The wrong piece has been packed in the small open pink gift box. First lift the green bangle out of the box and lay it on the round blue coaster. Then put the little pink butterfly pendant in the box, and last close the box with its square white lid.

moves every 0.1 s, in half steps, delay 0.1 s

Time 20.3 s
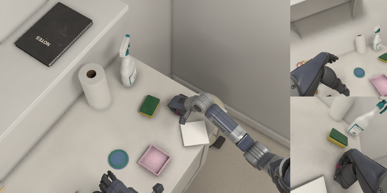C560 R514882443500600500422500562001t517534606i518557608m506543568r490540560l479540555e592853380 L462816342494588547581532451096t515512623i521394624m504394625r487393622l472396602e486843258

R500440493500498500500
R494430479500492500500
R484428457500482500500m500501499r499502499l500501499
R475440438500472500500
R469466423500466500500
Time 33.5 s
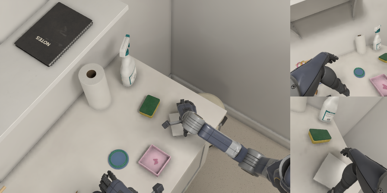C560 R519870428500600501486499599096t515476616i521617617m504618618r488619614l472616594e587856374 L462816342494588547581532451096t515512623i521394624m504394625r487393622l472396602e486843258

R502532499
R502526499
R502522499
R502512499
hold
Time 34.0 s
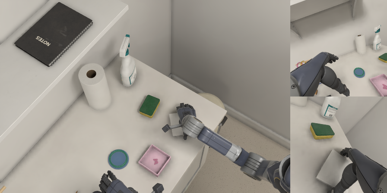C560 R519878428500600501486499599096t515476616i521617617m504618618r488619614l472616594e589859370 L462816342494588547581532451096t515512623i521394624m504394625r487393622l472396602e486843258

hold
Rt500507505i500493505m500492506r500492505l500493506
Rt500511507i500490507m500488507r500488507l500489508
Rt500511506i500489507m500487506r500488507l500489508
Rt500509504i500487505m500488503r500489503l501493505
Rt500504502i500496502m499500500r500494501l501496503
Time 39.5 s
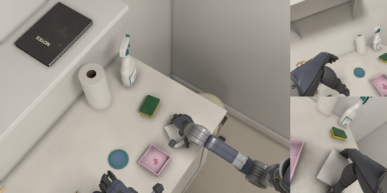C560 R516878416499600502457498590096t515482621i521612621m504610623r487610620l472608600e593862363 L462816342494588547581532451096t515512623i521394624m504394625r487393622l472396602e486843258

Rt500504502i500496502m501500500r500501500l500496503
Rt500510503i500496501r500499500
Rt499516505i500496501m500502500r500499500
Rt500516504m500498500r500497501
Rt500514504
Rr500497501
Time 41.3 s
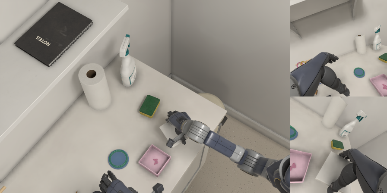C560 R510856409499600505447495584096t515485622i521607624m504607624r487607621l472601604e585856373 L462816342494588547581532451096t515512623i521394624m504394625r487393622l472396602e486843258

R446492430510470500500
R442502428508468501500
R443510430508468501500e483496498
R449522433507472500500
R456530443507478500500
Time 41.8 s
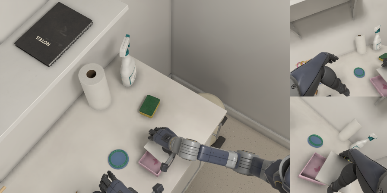C560 R494856390496599514425488565096t515485622i521607624m504607624r488607622l472601604e579855373 L462816341494588547581532451096t515512623i521394624m504394625r487393622l472396602e486843258

R468532459506484501500
R482526473501490502500
R493514488
R500504497i500499500m500497501r500498501
hold
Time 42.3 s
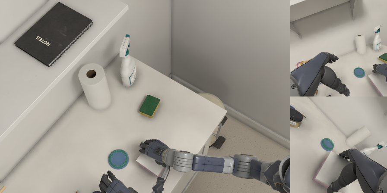C560 R488862382495599516418487556096t515485622i521607624m504607624r488607622l472601604e578856370 L462816341494588547581532451096t515512623i521394624m504394625r487393622l472396602e486843258

hold
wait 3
R503496500
hold
hold
hold
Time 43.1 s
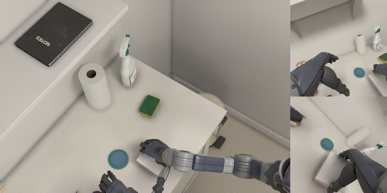C560 R488862382495599516418487556096t515485622i521607624m504607625r487607622l472601604e578856370 L462816341494588547581532451096t515512623i521394624m504394625r487393622l472396602e486843258

R503502500496500505500
R504506499493498510500
R507508500490498513500
R507508500488498514500
R504506499490498513500
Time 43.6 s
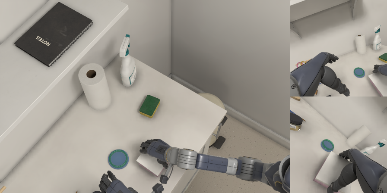C560 R488864382487599510419484556096t515485622i521607624m504607625r487607622l472601604e582858368 L462816341494588547581532451096t515512623i521394624m504394625r487393622l472396602e486843258

R503506500492498509500
R503512500
R502518499498500501500
R501514502
R502506506
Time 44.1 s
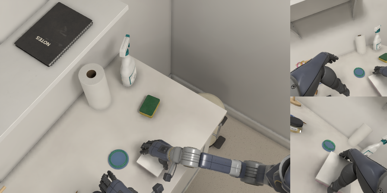C560 R488867382482598504419482556096t515485622i521607624m504607625r487607622l472601604e587861364 L462816341494588547581532451096t515512623i521394624m504394625r487393622l472396602e486843258

R500502507
R500502507
R501504504
R501506502497500500500
R501508502492500499500
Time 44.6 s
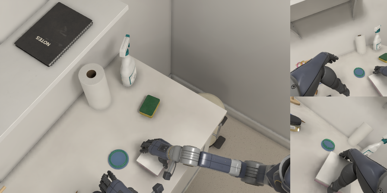C560 R488869384482598504419483556096t515485622i521607624m504607625r487607622l472601604e587861364 L462816341494588547581532451096t515512623i521394624m504394625r487393622l472396602e486843258

R501508502486500498500
R502508503486500498500
R502508503486500498500t499512503r500497501
R501508502488500497500
R500506500492500499500
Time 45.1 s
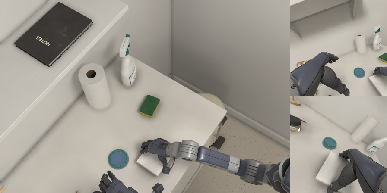C560 R488871384484598492419491558096t515486622i521607624m504607625r487607622l472601604e587860365 L462816342494588547581532451096t515512623i521394624m504394625r487393622l472396602e486843258

R502502499
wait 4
R502500499
hold
R502502499499500498500
hold
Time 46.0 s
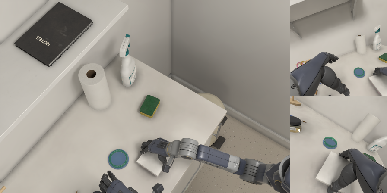C560 R488872384484598489419493558096t515486622i521607624m504607625r487607622l472601604e587860366 L462816341494588547581532451096t515512623i521394624m504394625r487393622l472396602e486843258

hold
Rt500506501i500499500m500498500r500498500
Rt500499500i500501500m500499500r500500501l500501500
R503500498t500499499i500502499m500502499r500502499
Rt500498498i500504498m500503498r500503498l500502499
Rt500498498i500505497m500505497r500504497l500503498
R502500499t500494496i500510494m500507496r500508495l500509494
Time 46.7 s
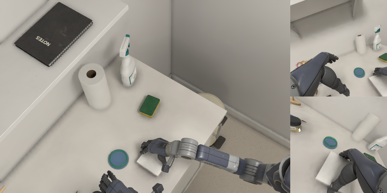C560 R488872384485598489419494558096t515482620i521608623m504609623r487609621l472603603e586860366 L462816341494588547581532451096t515512623i521394624m504394625r487393622l472396602e486843258

Rt499494496i500511493
Rt500496497i501512492l500508495
Rt500499499i501503497
Rt502501500l500504497
R502486499501500502500i500497501
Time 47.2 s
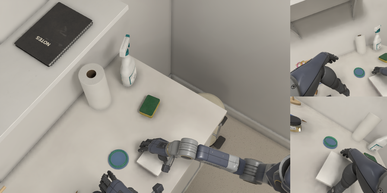C560 R488872384485598489419494558096t515477617i521619617m504616620r487617616l472610598e586860366 L462816341494588547581532451096t515512623i521394624m504394625r487393622l472396602e486843258

R503464498
R509446495502500503500t499500500e490488520
R515434493508500507500e495490516
R526428488514502512500e504500505
R538424483521504517500
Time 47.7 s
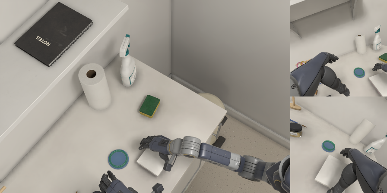C560 R489862383482598492419490558096t515478617i521616618m504616620r487617616l472613596e585858369 L461816342494588547581532451096t515512623i521394624m504394625r487393622l472396602e486843258

R544430479523504520500
R544438479523504520500
R535450483518502517500
R526464488514502512500
R515478493508500507500
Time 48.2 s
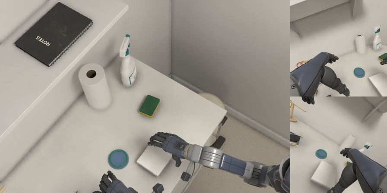C560 R499844379465593512425465556096t515478617i521616618m504616620r487617616l472613596e591862363 L462816341494588547581532451096t515512623i521394624m504394625r487393622l472396602e486843258

R508492497502500503500
hold
hold
R502498499
hold
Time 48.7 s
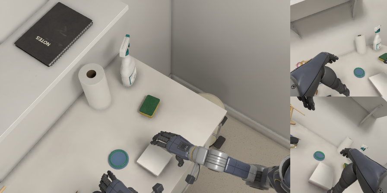C560 R501841379462591515427460555096t515478617i521616618m504616620r487617616l472613596e592863361 L462816342494588547581532451096t515512623i521394624m504394625r487393622l472396602e486843258

hold
hold
hold
hold
hold
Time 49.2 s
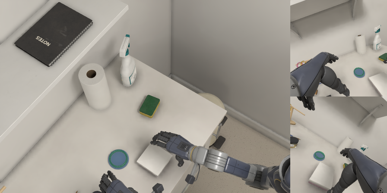C560 R501841379462591515427460555096t515478617i521616618m504616620r487617616l472613596e592863361 L462816341494588547581532451096t515512623i521394624m504394625r487393622l472396602e486843258

hold
hold
hold
hold
hold
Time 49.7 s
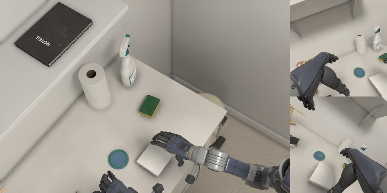C560 R501841379462591515427460555096t515478617i521616618m504616620r487617616l472613596e592863361 L462816341494588547581532451096t515512623i521394624m504394625r487393622l472396602e486843258

done
